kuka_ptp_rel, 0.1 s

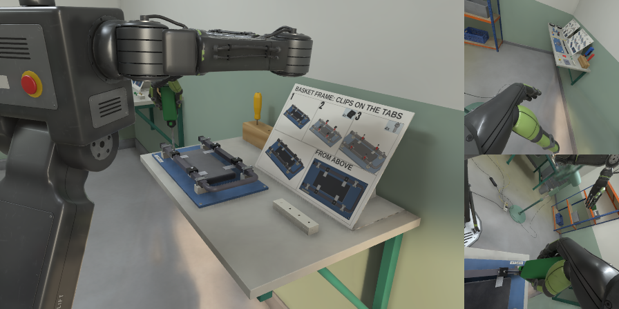R joints 84 47 -84 123 94 -53 -42, 382 -45 214, 34 10 -94, -31 95 -1, 36, tips 13 19 124, 21 69 125, 4 71 125, -13 72 120, -27 67 109. L joints -36 61 82 125 80 -91 89, 331 481 368, 57 -51 -64, -45 -85 27, 96, tips 15 12 123, 21 -106 124, 4 -106 125, -13 -107 122, -28 -104 102. Torso joints 469. Base. Camera -515 -598 467, 87 33 -37, 36 -93 0

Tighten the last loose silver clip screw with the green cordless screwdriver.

R: PTP_REL {A1 -0.07, A2 0.07, A3 -0.02, A4 0.10, A5 -0.19, A6 0.14, A7 0.15}
R: GRIP(21.2)
R: SET_thumb({thumb_x 1.1, thumb_y 0.4, thumb_z -0.1})
R: SET_index({index_x 0.2, index_y 1.1, index_z 0.0})
